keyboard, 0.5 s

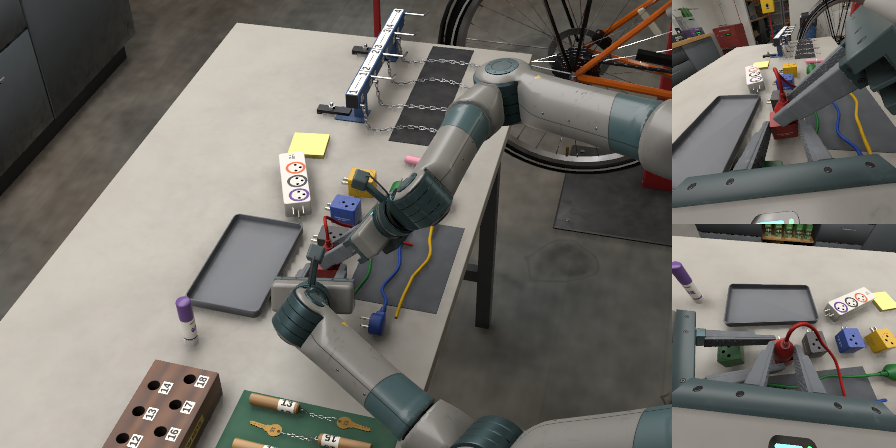R -73 1125 1261, -59 72 36, 51 -1 86, 35. L -86 1151 1245, 10 46 88, 99 0 -11, 49. Camera 1189, -4 64 77, 100 6 0

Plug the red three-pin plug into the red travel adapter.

R> a1 f6 s1 z17 L> x10
